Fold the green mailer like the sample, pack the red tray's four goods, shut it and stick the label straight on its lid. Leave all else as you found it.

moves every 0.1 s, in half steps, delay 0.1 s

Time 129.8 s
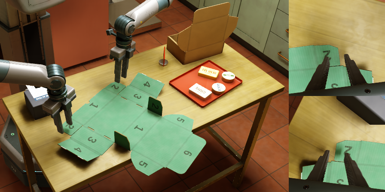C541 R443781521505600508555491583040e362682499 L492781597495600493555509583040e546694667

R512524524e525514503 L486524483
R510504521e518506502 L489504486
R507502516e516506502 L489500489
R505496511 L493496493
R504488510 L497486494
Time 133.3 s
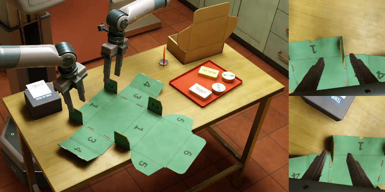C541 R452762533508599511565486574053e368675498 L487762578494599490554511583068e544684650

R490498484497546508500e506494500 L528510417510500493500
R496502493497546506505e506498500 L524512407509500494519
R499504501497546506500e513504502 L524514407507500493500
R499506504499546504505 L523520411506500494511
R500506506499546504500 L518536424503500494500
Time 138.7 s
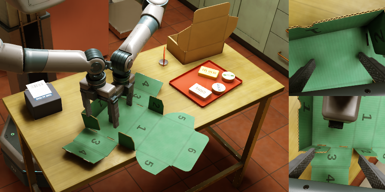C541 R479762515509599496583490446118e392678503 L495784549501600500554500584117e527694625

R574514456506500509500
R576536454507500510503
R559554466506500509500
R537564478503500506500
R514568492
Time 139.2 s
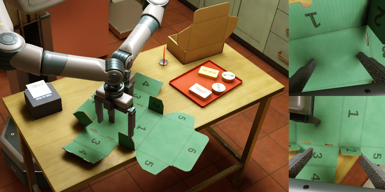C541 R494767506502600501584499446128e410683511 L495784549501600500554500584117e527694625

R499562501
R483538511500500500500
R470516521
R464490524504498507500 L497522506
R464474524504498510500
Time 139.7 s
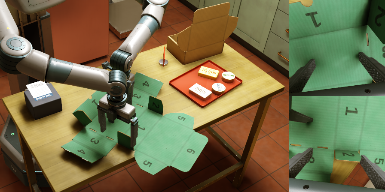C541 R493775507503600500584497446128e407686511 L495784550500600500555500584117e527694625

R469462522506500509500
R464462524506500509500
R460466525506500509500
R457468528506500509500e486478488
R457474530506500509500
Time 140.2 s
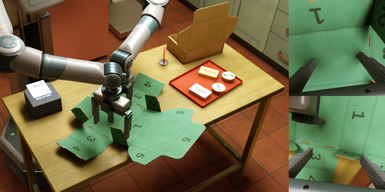C541 R486768511499600503584502446128e403681508 L494784550500600500555500583117e527694625

R454478530506500509500
R451484533508498511500
R449490533508498514500
R447498535510500516500
R447506535511500517500
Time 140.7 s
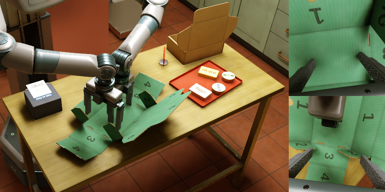C541 R477762517494600506584508446128e398678505 L494784550500600500555500583117e527694625

R446514533511500517500
R451522530510500516500
R464526521504500507500
R479530512497500497500
R489530505494500491500
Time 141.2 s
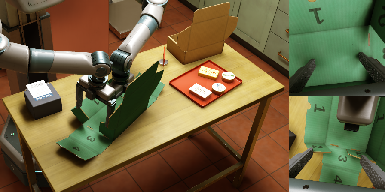C541 R469763523490599509584514447127e393679504 L494784550500600500555500583117e526694625

R496530501496502493500
R503530497
R509532494499502499495
R513532493500500500500
R514534492499500501489
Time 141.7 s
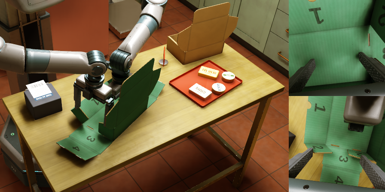C541 R469764522491599508584512446123e393680504 L494784550501600500555500583117e526694625

R516536493
R514536495499500499491
R514540495499500499500
R514540495497500494490
R516546493492500489500
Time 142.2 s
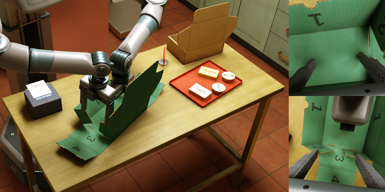C541 R472764520493600507584510446090e396680505 L494784550501600500555500583117e526694625

R514546495488500481487
R506546497492500486500
R500540500496500493485
hold
hold
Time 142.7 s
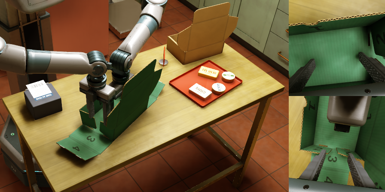C541 R476766519503600500584498446056e392681504 L494784550500600500555500583117e526694625

hold
R491528503508500514500
R487524504517500526514
R483520505518500530500
R483516505517500526527
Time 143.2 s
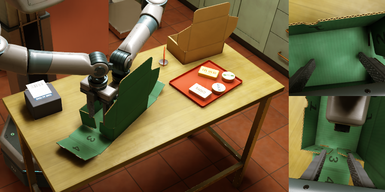C541 R474765520495600506584507446068e397681505 L494784550501600500555500583117e526694625

R480518505
R477522505505500511518
R476520507501502507500
R474526508500502506515
R474522508500502503500
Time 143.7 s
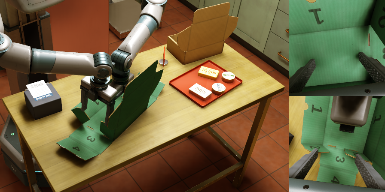C541 R471763522490599509584514447111e395680505 L494784550501600500555500583117e526694625

R474526508500502503515
R480524505
R486528503501502504500
R493532501497502497500e490510498
R496538499493502490500e482510495
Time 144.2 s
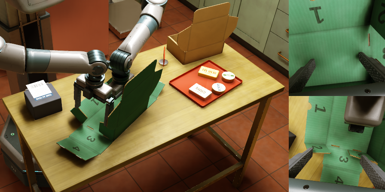C541 R468763523492599508584512447128e392679503 L494784550500600500555500583117e526694625

R501542496
R510544493
R516546490494502494500
R520548489494502494492
R520552489496500496500
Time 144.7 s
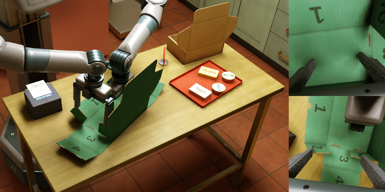C541 R469763522492599507584511446127e393679504 L494784550501600499555500583117e526694625

R520556489496500496490
R516560490
R513564490496500493490
R513568490495500489500
R509570492490500484490
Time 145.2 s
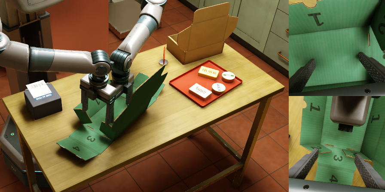C541 R474763520495600505584507446097e395679504 L494784550501600499555500583117e526694625

R500570497
R493564501497502497487
hold
hold
hold
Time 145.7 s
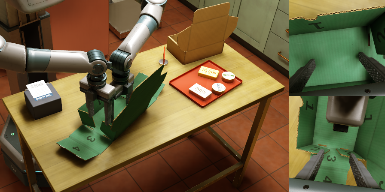C541 R476765519504600500584496446068e393680504 L494784550501600500555500583117e526695625

R489558503503500506500
R489556503501500504500
R489556503501500501500
R489554503501502501497
R487554504501502501500
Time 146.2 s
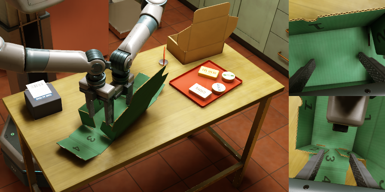C541 R477765519507600498584493446063e391680503 L494784550501600500555500583117e526694625

R489552503500502503500
R489550503500500503500
R487550504499500501493
R487550504499500499500
R490548504499502499500
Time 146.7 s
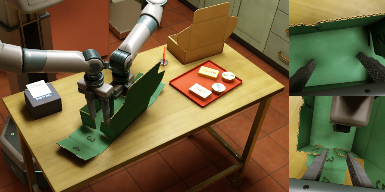C541 R477766519511599495584488447053e389680503 L494784550500600500555500583117e526694625

R490550504499502499500
R489550505497500497494
R486552505497500497500
R489548503496500496500
R489550503496500496500
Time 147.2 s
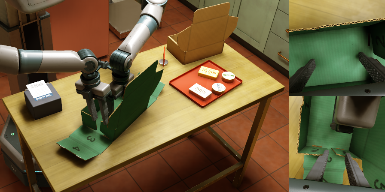C541 R477766519519598490582478447044e385682502 L494784550500600500555500583117e526694625

R487550504496500496495
R486550505
hold
hold
hold
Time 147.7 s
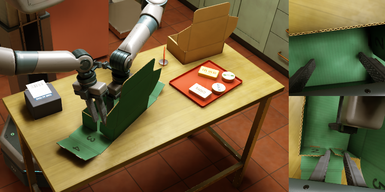C541 R477767519525596486581472448036e383683501 L494784550500600500555500583117e526694625

hold
L508496514
L512472524500500500472
L518446533500502500500
L518422530499502501460
L514406523e534442526
L511392514501502501495e527432516
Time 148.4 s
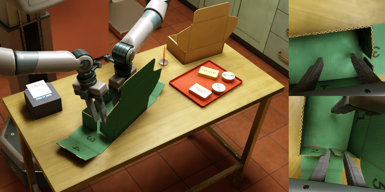C541 R477767519525596486581472448036e382683501 L497774555500600499556501583060e533688631

L513380504e518428505
L516376499503500500495e515424504
L523374495
L528376492500500500492
L531376489
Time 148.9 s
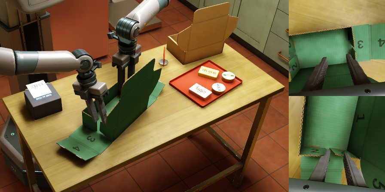C541 R477767519525596486581472449036e382683501 L501748556500600499556500583043e537671633

L536380488500500500492
L544396479
L556420471501500501496
L569466459e488474481
L577506450e483496474
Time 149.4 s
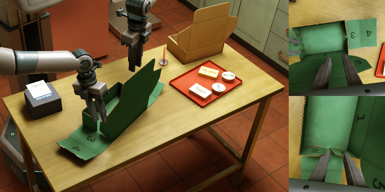C541 R477767519525596486581472449036e382683501 L511724552500600499556501583031e537660632

L577540447
L576556449
L570570452
R487546504504502510497 L557572461
R486546505 L506556494
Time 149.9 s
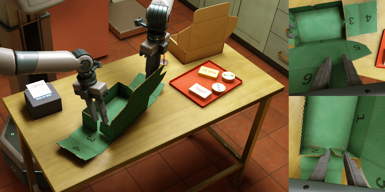C541 R478767518525596486581471449038e382683501 L527734541499600500556501583031e532666625

R486546505506502509497 L454532536
L430518571e539508557
L439516592e547502574
L477520606
R489542503504500510500 L514526615
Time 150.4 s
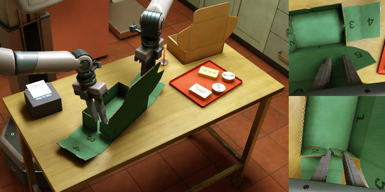C541 R477767519525596486581471448032e382683501 L518740552500600499556501583031e539668637

L539528618
L546528622
L548528621
L546528619e532510616
L548530618e527506619
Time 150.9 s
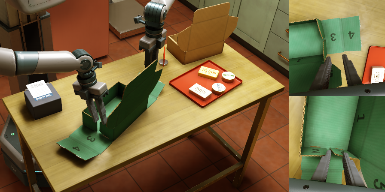C541 R477767519524596486581472448032e382683501 L526746578500600499556501583031e550672663

L546532617
L544548611
L540564598
L527590568
L516610540e495546530
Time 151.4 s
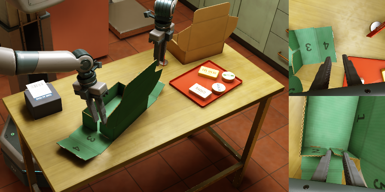C541 R477767519524596486581472448032e383683502 L536756603500600499556501583031e552676686

L507624516
L504622504
L500586500
hold
L499510496
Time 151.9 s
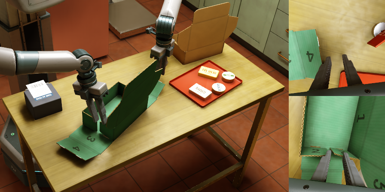C541 R477767519524596486581472448032e383683502 L538780607499600500556501583031e551686686

hold
hold
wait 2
L500502497
L502502493
hold
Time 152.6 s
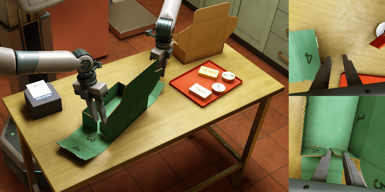C541 R477767519524596486581472448032e383683502 L538781606500600499556501583031e551687686

hold
hold
hold
L492504483
L484504466501502499500
L474492453
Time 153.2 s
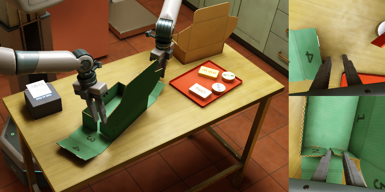C541 R477767519524596486581472448032e383683502 L537781604500600500556500583030e550688683

L470474449
L465458447
R487542501 L465450453499502501500e501476460
L465448453499502501503
L467450454501502501509
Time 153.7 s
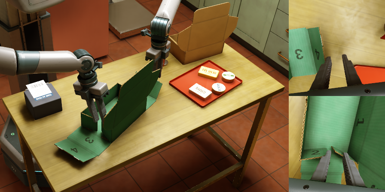C541 R477768519523596487581473449032e383683502 L531772595500600499557500582030e550684674

L468446456
L471444459500500500507
L472442460
L472442460500500500509
L468446456
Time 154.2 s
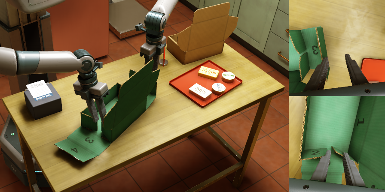C541 R477768519523597488582474448032e383683502 L525760586500600500557500582054e549679666

L467454451500500500510
L463468444e485484442
L460482441500500500507e483488439
L460494439
L458506440
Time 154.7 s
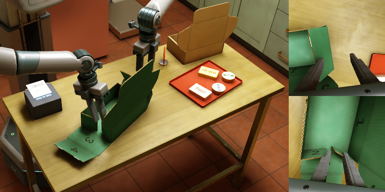C541 R477768519523596487581473448032e383683502 L517753575500600500557500582070e546675653

L465516447
L471526456
L479534467
L485538476
L489540483
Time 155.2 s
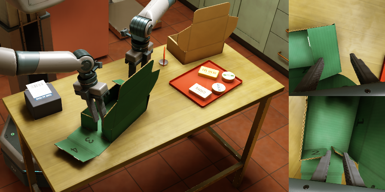C541 R477768519524596487581473448032e383683502 L511758566500600500557500582071e542679643

L493542487
L493538490
L493532490
L493528490
L494530491500500500495
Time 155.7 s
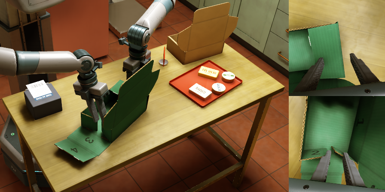C541 R477768519524596487581473448032e383683502 L510766563500600500557500582071e540684641

L494530491
L497530494500500500491e493512490
L499530496
L503534503501500499488
L506542506
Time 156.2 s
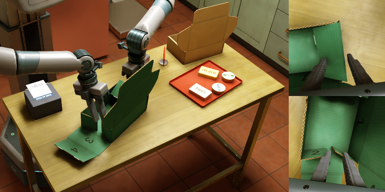C541 R477768519523596487581473448032e383683502 L508769562499600498557502582047e539686640

L511548517504500499490
L517554523
L519558529507498499481
L521558530510498496500
hold
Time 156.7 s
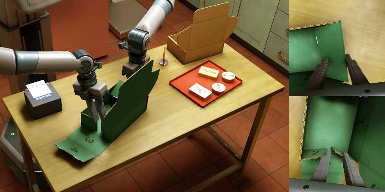C541 R477768519524596487581473448032e383683502 L508770561497600494557507582045e540687643

hold
L521556530
hold
hold
hold
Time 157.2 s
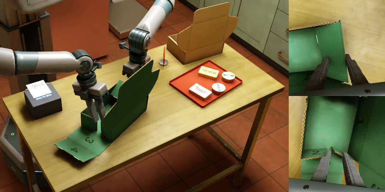C541 R477768519524596487581473448031e383683502 L508770561496600493557508582045e540688644

hold
hold
hold
hold
hold
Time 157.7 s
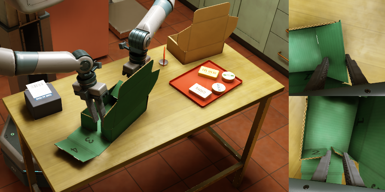C541 R477768519524596487581473448031e383683502 L508770561496600493557508582044e540688644

hold
hold
hold
hold
hold
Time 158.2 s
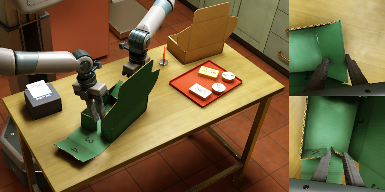C541 R477768519524596487581473448031e383683502 L508770561496600493557508582044e540688644

hold
hold
hold
hold
hold
